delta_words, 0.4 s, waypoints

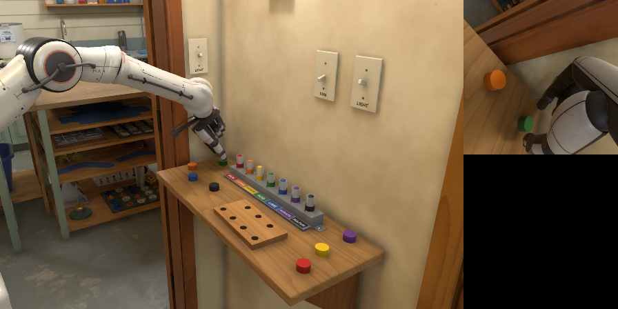R -51 479 1228, 46 86 20, -41 1 91, 29, tips 21 31 177, 22 101 179, 9 61 105, -14 58 93, -30 56 85. Camera 528, 0 37 93, 100 1 0

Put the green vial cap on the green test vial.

R right 13 down 25 away 7 tipaway 0 close 1t500500500i500500500m500500500r500500500l500500500
